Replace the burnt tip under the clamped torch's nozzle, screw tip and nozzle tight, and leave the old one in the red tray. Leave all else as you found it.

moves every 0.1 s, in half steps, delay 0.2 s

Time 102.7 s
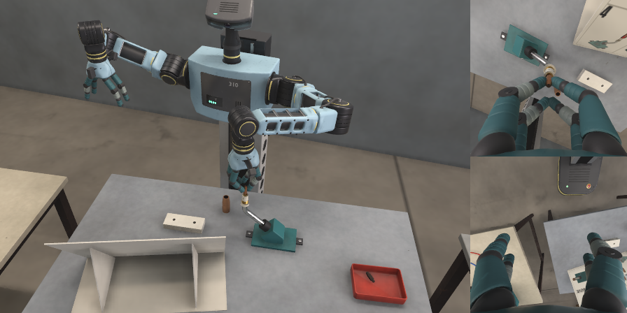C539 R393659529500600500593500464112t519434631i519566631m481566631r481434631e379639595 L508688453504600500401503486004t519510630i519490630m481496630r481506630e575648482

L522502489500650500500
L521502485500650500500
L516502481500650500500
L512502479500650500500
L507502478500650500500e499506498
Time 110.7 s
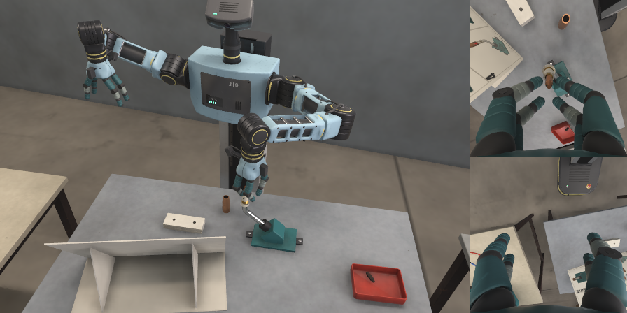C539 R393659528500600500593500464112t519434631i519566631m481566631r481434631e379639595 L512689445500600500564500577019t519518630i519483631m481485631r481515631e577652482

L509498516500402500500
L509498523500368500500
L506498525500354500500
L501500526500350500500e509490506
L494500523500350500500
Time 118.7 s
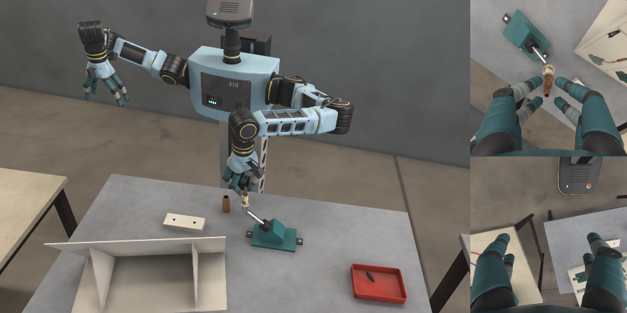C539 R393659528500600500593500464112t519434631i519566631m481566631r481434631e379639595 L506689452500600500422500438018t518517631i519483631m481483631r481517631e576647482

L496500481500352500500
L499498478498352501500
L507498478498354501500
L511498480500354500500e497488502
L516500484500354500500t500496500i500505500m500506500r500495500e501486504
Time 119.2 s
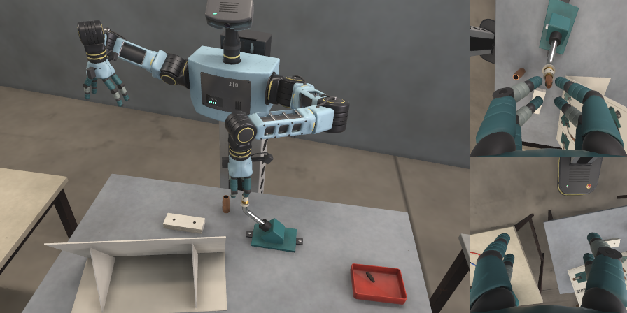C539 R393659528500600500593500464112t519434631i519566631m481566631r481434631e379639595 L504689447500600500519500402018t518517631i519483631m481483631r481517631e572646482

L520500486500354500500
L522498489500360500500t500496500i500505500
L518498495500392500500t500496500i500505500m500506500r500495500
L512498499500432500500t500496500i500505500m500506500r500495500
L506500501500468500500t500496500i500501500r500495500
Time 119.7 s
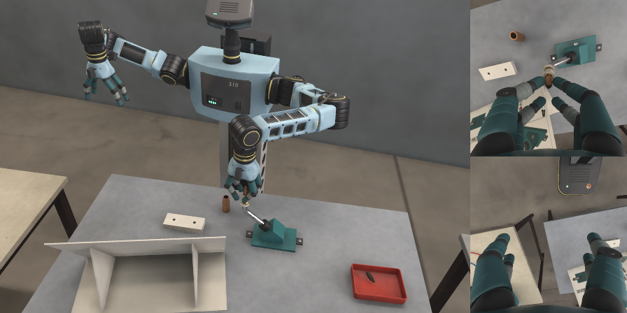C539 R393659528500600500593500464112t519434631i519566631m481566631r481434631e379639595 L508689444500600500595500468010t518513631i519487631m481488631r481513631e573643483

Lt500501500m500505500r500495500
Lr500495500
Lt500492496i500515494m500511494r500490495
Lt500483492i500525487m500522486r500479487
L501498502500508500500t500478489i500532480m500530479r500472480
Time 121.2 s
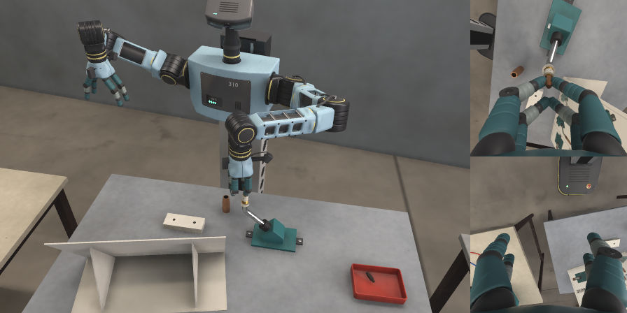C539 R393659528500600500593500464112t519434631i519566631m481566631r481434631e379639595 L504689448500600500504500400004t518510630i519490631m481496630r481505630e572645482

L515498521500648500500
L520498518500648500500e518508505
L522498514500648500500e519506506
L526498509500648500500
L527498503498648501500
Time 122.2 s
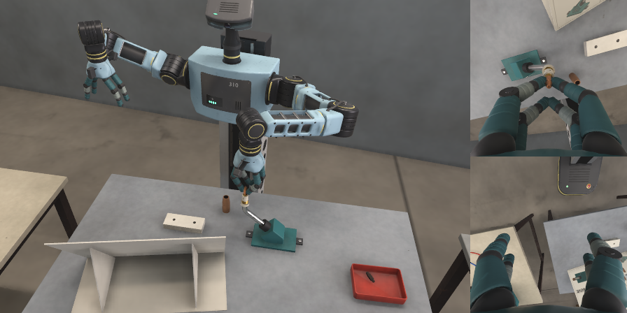C539 R394659528500600500593500464112t519434631i519566631m481566631r481434631e379639595 L512689452500600500416500554004t518510630i519490631m481496630r481505630e580650483

L509498479498648501500e496502498
L504498478498648501500e492504496
L499498478498648501500
L495498479498640501500t500485493i500524487m500522487r500479488
L495498486500604500500t500495498i500509496m500508496r500493496
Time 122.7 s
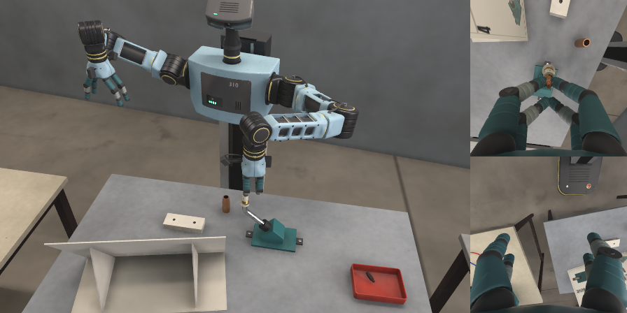C539 R394659528500600500593500464112t519434631i519566631m481566631r481434631e379639595 L514690448500600500510500600004t518510630i519490631m481496630r481505630e580652483

L495498493500562500500t500501500i500499500m500499500r500501500
L499498498499526498500t500503500i500497500m500497500r500503500
Lt500505500i500495500m500495500r500504500
L501500502498502501500t500507500i500494500m500490500r500508500
Lt500505500
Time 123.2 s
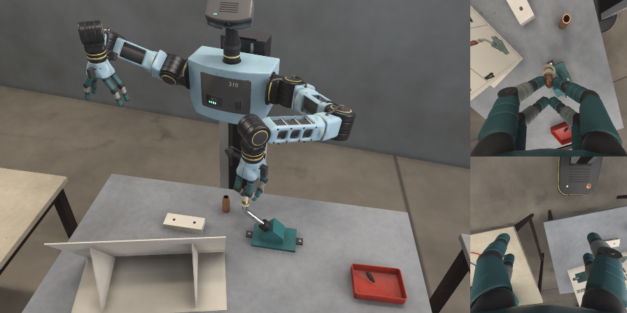C539 R393659528500600500593500464112t519434631i519566631m481566631r481434631e379639595 L513689445500600500564500577009t518513631i519488631m481493631r481508631e577652482

Lt500501500r500506500
L502498503500492500500
L507498510500452500500m500498500
L509498516500404500500
L511500522500370500500i500501499
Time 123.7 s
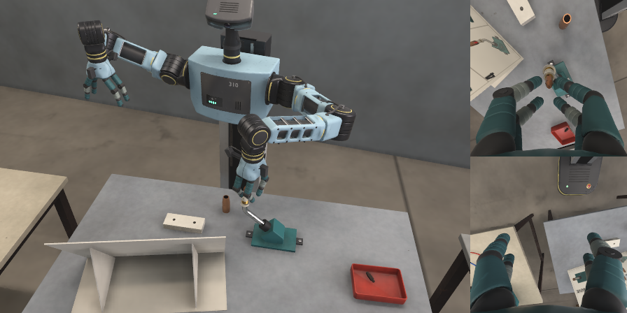C539 R394659528500600500593500464112t519434631i519566631m481566631r481434631e379639595 L513689445500600500562500578019t518517631i519482632m481484631r481516631e578652482

L506500525500356500500e512492506
L501498526502354499500e506486505
L494498523501352502500
L491498521501354502500
L487500519500352500500
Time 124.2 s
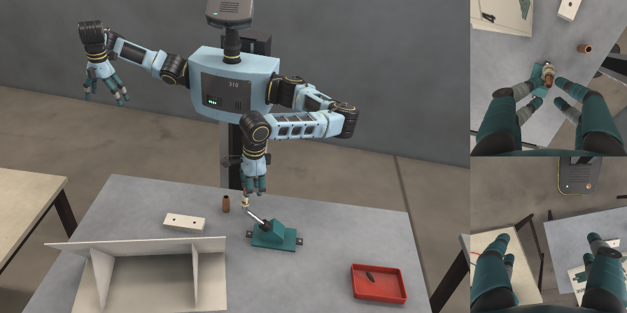C539 R394659528500600500593500464112t519434631i519566631m481566631r481434631e379639595 L514690449500600500472500596017t518517631i519483631m481483631r481516631e580651483

L483500517500354500500
L479500512500352500500
L479498508501352502500e482486495
L478498501501352502500e479484495
L479498498500354500500e477484494
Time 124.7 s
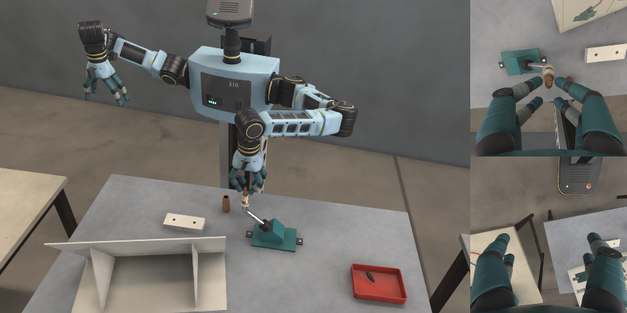C539 R394659528500600500593500464112t519434631i519566631m481566631r481434631e379639595 L510690453500600500402500520017t518517631i519483631m481483631r481516631e579650483

L480500492500354500500e477488494
L484500487500354500500e477488494
L488498484500352500500
L492498481500352500500
L496498481500352500500
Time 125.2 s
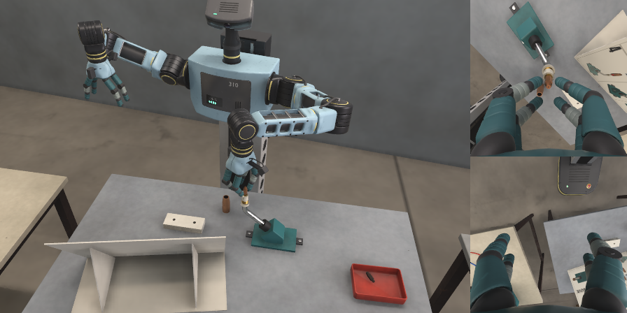C539 R393659528500600500593500464112t519434631i519566631m481566631r481434631e379639595 L505689451500600500437500423017t518517631i519483631m481483631r481516631e575647482

L499500478500354500500
L505500479500354500500
L511500480500354500500e497488502
L517498483500352500500t500496500i500504500m500505500r500496500
L520498486500352500500
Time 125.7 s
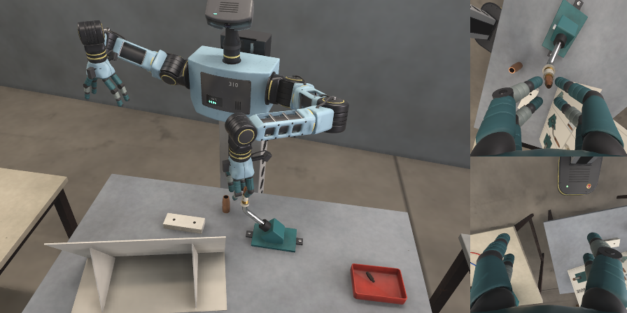C539 R393659528500600500593500464112t519434631i519566631m481566631r481434631e379639595 L505690446500600500539500408017t518517631i519483631m481483631r481516631e572646482

L522498489500358500500t501496500
L518498495500392500500t501496500i500504500m500505500r500496500
L512500499500432500500t500496500i500504500m500505500
L506500501t500496500r500496500
L504500502500488500500t500501500i500499500m500505500r500496500
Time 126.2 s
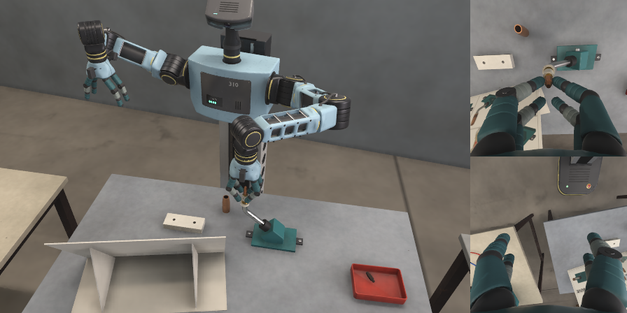C539 R394659528500600500593500464112t519434631i519566631m481566631r481434631e379639595 L508689443500600500598500482008t519512631i519487631m481489631r481512631e573644483

Lm500505500
L501500502r500496501
Lr500496501
L500498503500508500500t500499499i500502499r500499499
L495498503500546500500t500488495i500517493m500518491r500484491
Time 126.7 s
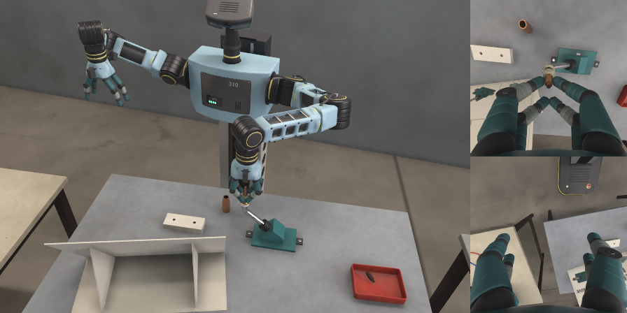C539 R393659528500600500593500464112t519434631i519566631m481566631r481434631e379638595 L509690443500600500600500490010t519513631i519487631m481494631r481508631e574644483

L487498506500592500500t500478489i500531482m500532478r500470479
L482500510498624501500t500473484i500538472m500538468r500463470
L483498514498638501500i500538472e490502497
L487498519498640501500
L489498522500640500500
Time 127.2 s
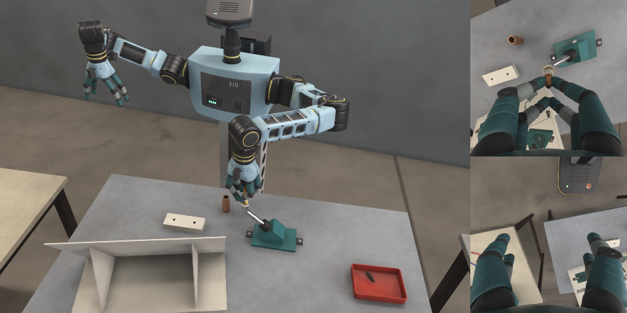C539 R393659528500600500593500464112t519434631i519566631m481566631r481434631e379638595 L506690444500600500582500442003t519509630i519490630m481496631r481506630e573644482

L494498523500640500500
L498498526500640500500
L503498525498640501500
L507498524498640501500
L513498522500640500500e511506502
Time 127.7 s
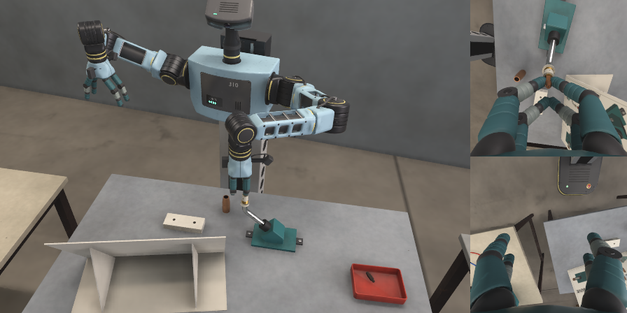C539 R393659528500600500593500464112t519434631i519566631m481566631r481434631e379639595 L504690448500600500492500400003t519509630i519490630m481496631r481506630e572646482

L517498520500640500500e515504504
L520498515500640500500
L522498511500640500500
L525498507500640500500
L524498503500640500500
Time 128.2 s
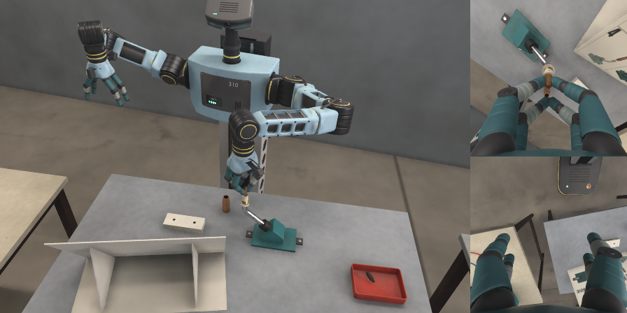C539 R393659528500600500593500464112t519434631i519566631m481566631r481434631e379639595 L507690452500600500410500457003t519509630i519490630m481496631r481506630e576648483

L525500497498640501500
L523498494498638501500e512508504
L520498491498626501500e510504503
L516498488500612500500e503504500
L512498489500596500500e500502500
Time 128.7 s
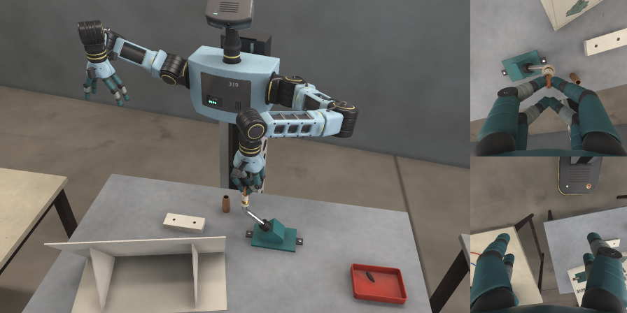C539 R394659529500600500593500464112t519434631i519566631m481566631r481434631e379639595 L512690452500600500417500555003t519509630i519490630m481497631r481506630e580651483

L509498489500584500500
L508498490500572500500
L504498492498560501500
L504498495498538501500
hold
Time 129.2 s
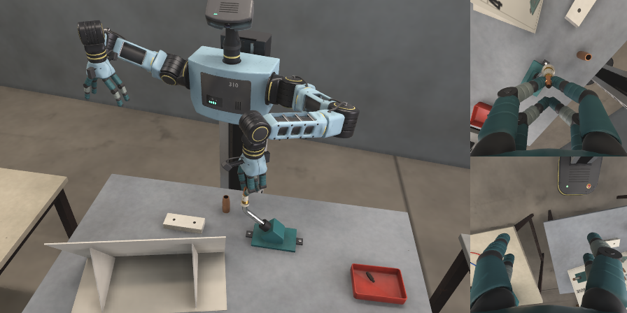C539 R393659529500600500593500464112t519434631i519566631m481566631r481434631e379639595 L514690450500600500468500595003t520509630i519490630m481496631r481506630e580651484

L502498499500506500500
hold
hold
Lt498481490i501530481m500530479r500471480
Lt499493497i500511495m500511494r500489495
L501498502t500501500i500499500m500499500r500501500
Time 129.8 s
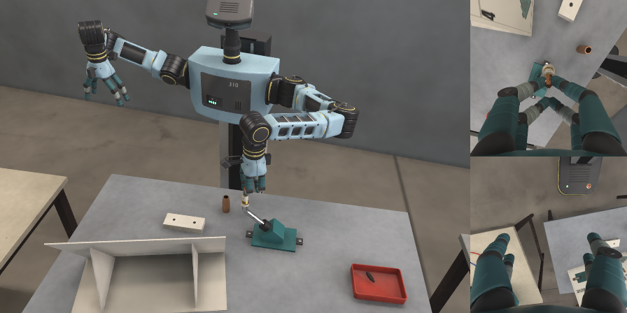C539 R393659529500600500593500464112t519434631i519566631m481566631r481434631e379639595 L514690449500600500480500598004t520510630i519490630m481496631r481506630e580652483

Lt500503500i500497500m500497500r500503500
Lt500504500i500495500m500495500r500505500
Lt499507500i500492500m500489500r500509500
Lt499507500m500489500
Lt499503501i500497501
L501496502t499500501r500504501
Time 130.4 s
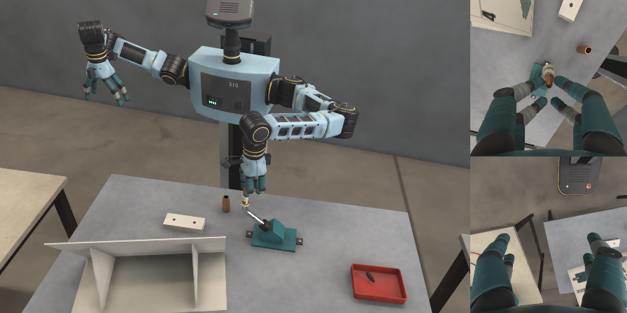C539 R393659528500600500593500464112t519434631i519566631m481566631r481434631e379639595 L514690449500600500480500598017t520517630i519483630m481488631r481513631e580652483

L501482502
L501462502r500501500
L499440506500494500500
L494428516500486500500t500506500i500495500m500494500r500506500
L476436549500468500500t500511500i500489500m500489500r500511500e485462503
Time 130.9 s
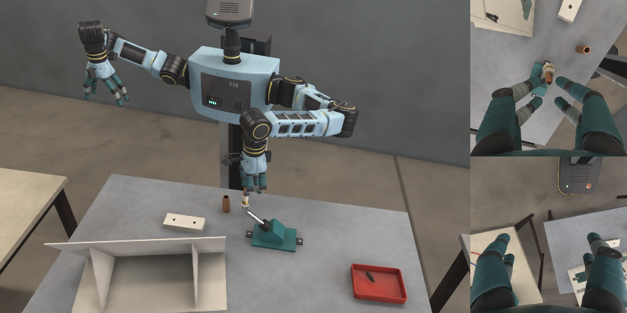C539 R394659528500600500593500464112t519434631i519566631m481566631r481434631e379639595 L514686449500600500480500598020t519518631i519482631m481482631r481518631e580651483

L455454585500448500500e486452508
L438482617500434500500r500507500e482458505
L432510629500428500500e476472500
L437554615502426499500e475494493
L450594589503426500500e480510489
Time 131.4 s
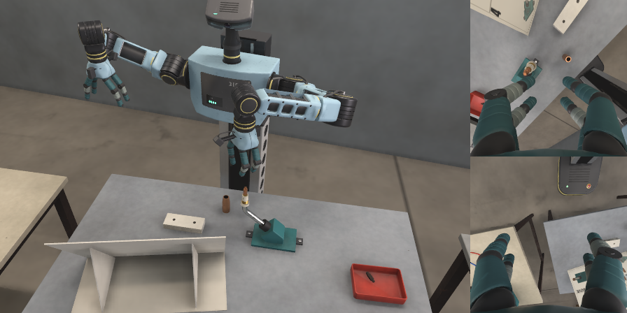C539 R394659529500600500593500464112t519434631i519566631m481566631r481434631e379639595 L506676463500600499451501587041t519529631i519472631m481472631r481528631e577643484

L469626556503426500500
L482640530502426503500
L490638517502426503500
L491624509501426502500
L491598509501426502500
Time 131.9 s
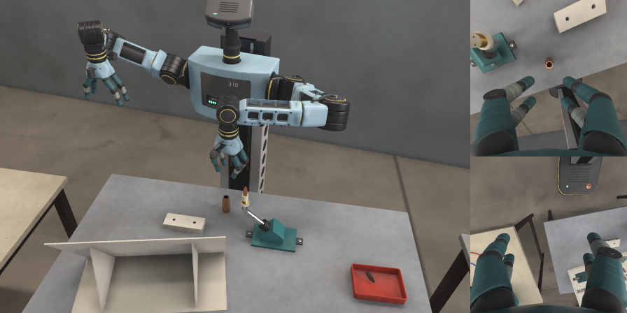C539 R393659528500600500593500464112t519434631i519566631m481566631r481434631e379639595 L497698478501600499413501549042t519529631i519471631m481471631r481529631e573645482

L489570505498430501500
L493540505498450501500
hold
hold
hold
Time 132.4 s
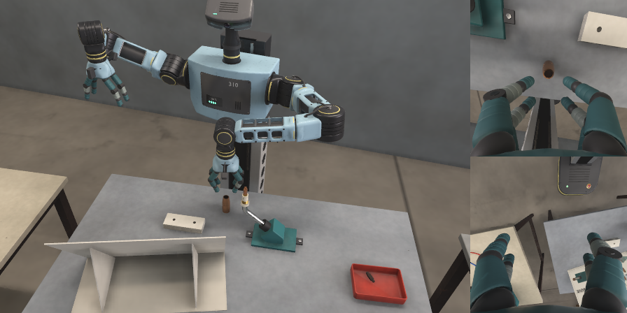C539 R393659528500600500593500464112t519434631i519566631m481566631r481434631e379639595 L494715479501600500400501504042t519529631i519471631m481471631r481529631e570651480

L503500500
hold
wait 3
L501520502
L501542502t500499500i500501500m500501500r500499500
L503562500t500491498i500513497m500513497r500487497
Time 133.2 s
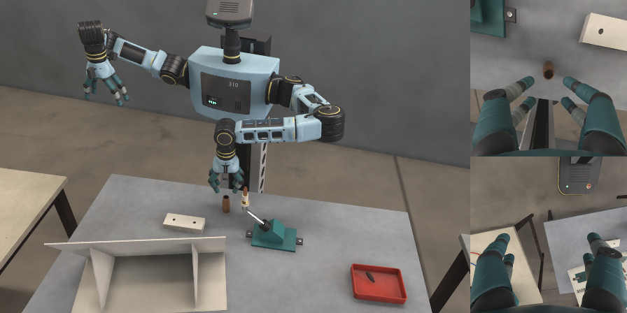C539 R393659528500600500593500464112t519434631i519566631m481566631r481434631e379639595 L494715479500600500400500502042t519529631i519471631m481471631r481529631e571652480

L503568500t500497500i500503500m500503500r500497500
L504566502t500488497i500518495m500518495r500482495
L502558503t500502501i500497501m500497501r500504501
L502538503
Lt500506501i500492502r500509502
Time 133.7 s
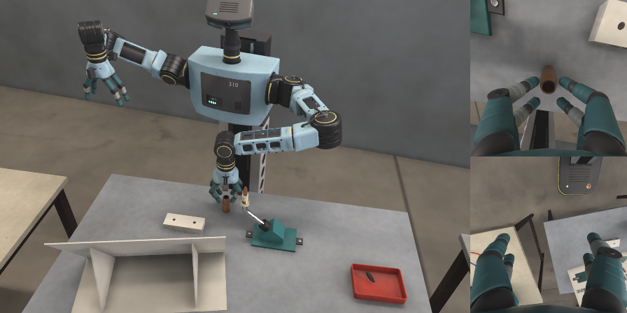C539 R393659528500600500593500464112t519434631i519566631m481566631r481434631e379639595 L495728479501600500400501502024t519521630i519481630m481482629r481518629e569657479

Lt500503500m500495501
L503500500t500495500i500504500m500504500r500496500
Lt500495500m500504500
Lm500505500
Lt500495500i500505500m500504500r500496500
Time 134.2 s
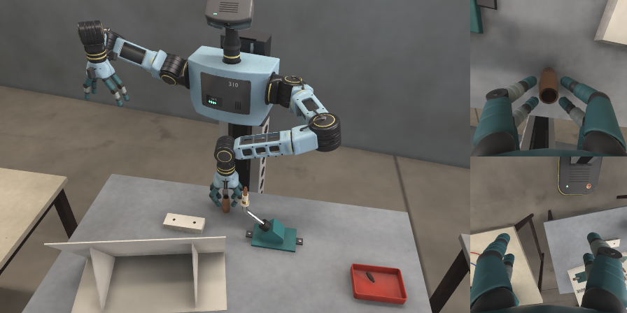C539 R393659528500600500593500464112t519434631i519566631m481566631r481434631e379639595 L495732479500600500400500502031t519524631i519476631m481477631r481523631e569659479

Li500505500m500504500r500496500
Lt500490497i500516495m500515495r500485495
Lt500476489i500536480m500534481r500466481
Lt500468480i500546464m500542467r500457467
Lt500473485i500541472m500527480r500473480
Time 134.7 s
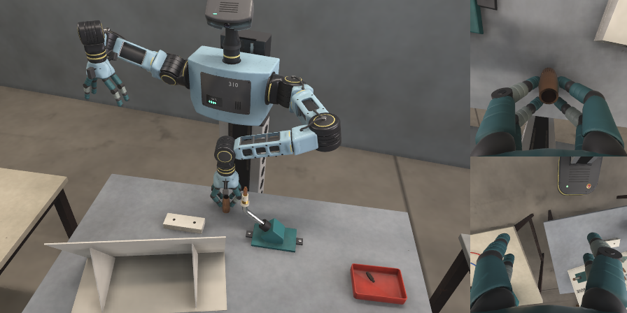C539 R393659528500600500593500464112t519434631i519566631m481566631r481434631e379639595 L495732479500600500400500502021t519519631i519482631m481488629r481512629e569659479

Lt500475488i500538477m500523486r500477486
Lt500477490i500537479m500521488r500479488
Lt500478490i500536479m500520488r500480488
Lt500479491i500534481m500518489r500481489
Lt500481493i500531484m500516491r500484491
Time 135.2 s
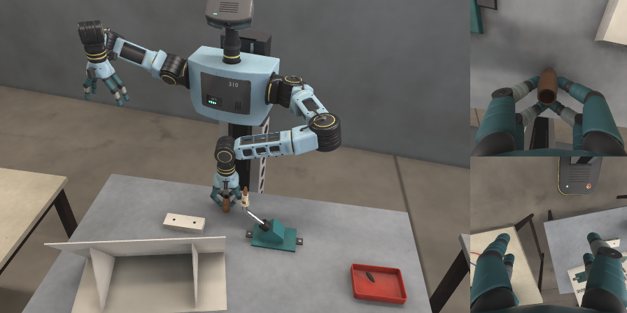C539 R393659528500600500593500464112t519434631i519566631m481566631r481434631e379639595 L495732479500600500400500502019t519517630i519482631m481495626r481505626e569659479

L501496502t500483494i500528487m500512493r500487493
L501484502t500484494i500526488m500511494r500489494
L501468502501494502500t500485495i500524489m500509495r500490495
L496442501500466500500t500486495i500522490m500508496r500492496
L490420500500430500500t499487496i500521491m500507497r500493497
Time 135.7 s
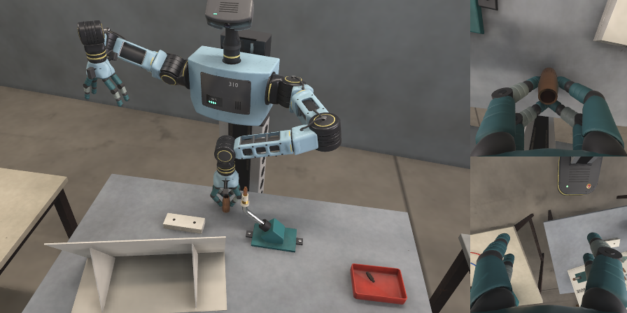C539 R393659528500600500593500464112t519434631i519566631m481566631r481434631e379639595 L494731479500600500400500502020t519518630i519482631m481495627r481506627e569659479

L483398497500394500500t499488496i500520492m500506498r500495498
L483384493500370500500i500519493m500505498e486448505
L484376487500358500500t500489496i500518493m500504498r500496498e486442508
L487372485502354499500t500490497i500516494m500503499r500497499e484436512
L490370482502354499500t500491497m500502499r500498499e483436514
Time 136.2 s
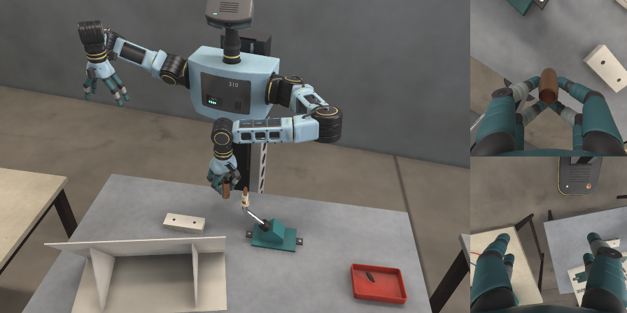C539 R393659528500600500593500464112t519434631i519566631m481566631r481434631e379639595 L492712478500600500418500442020t518518631i519482631m481494627r481506627e569652479

L495370479500354500500i500515494m500501499r500499499e485436518
L504372470500354500500t500492498i500514495e489438520
L516378457500354500500r500499500e496442522
L535398431500354500500t500491497i500515494r500498499e505456521
L553422409500354500500m500502499e513470518
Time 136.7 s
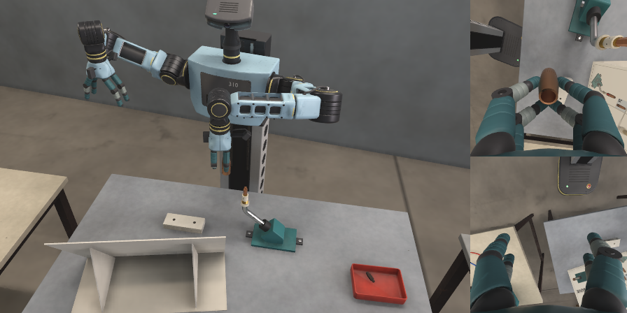C539 R393659528500600500593500464112t519434631i519566631m481566631r481434631e379639595 L490684473500600500513500401021t518519631i519482631m481493627r481507627e566638483

L570454392500354500500e518486512
L579478386500358500500e520494508
L573502399500376500500
L561516420499402498500
L540528450499440498500i500516494
